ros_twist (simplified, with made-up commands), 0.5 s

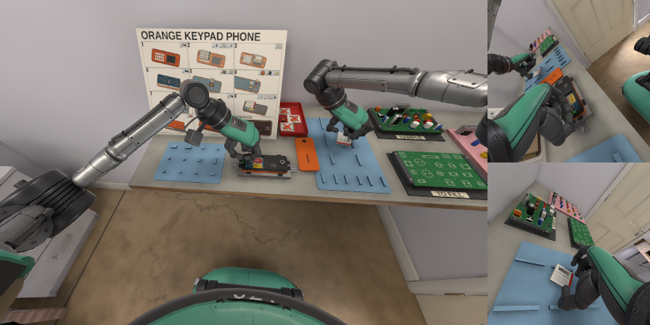R 564 -279 27, 3 -17 -98, -34 -93 15, 27, tips 16 18 106, 16 77 107, 6 43 75, -10 40 66, -22 39 60. L 440 33 31, 1 -1 -100, 0 100 -1, 0, tips 17 -37 106, 19 -52 108, 6 -44 65, -10 -42 58, -22 -41 53. Base. Head 5 46. Camera 135 7 429, 59 6 -80, 8 -100 -1

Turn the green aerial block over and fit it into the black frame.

right_twist: {linear: {x: 0.000, y: 0.000, z: 0.000}, angular: {x: 0.00, y: 0.00, z: 0.00}}
right_gripper: {position: 0.027}
right_thumb: {thumb_x: 0.000, thumb_y: 0.000, thumb_z: 0.000}
right_index: {index_x: 0.000, index_y: 0.000, index_z: 0.000}
right_middle: {middle_x: 0.000, middle_y: 0.000, middle_z: 0.000}
right_ring: {ring_x: 0.000, ring_y: 0.000, ring_z: 0.000}
right_little: {little_x: 0.000, little_y: 0.000, little_z: 0.000}
left_twist: {linear: {x: 0.002, y: -0.003, z: -0.015}, angular: {x: 0.00, y: -0.01, z: 0.13}}
left_gripper: {position: 0.000}
left_thumb: {thumb_x: 0.000, thumb_y: 0.000, thumb_z: 0.000}
left_index: {index_x: 0.000, index_y: 0.000, index_z: 0.000}
left_middle: {middle_x: 0.000, middle_y: 0.000, middle_z: 0.000}
left_ring: {ring_x: 0.000, ring_y: 0.000, ring_z: 0.000}
left_little: {little_x: 0.000, little_y: 0.000, little_z: 0.000}
cmd_vel: {linear: {x: 0.000, y: 0.000}, angular: {z: 0.000}}
head: {pan: 0.00, tilt: 0.00}
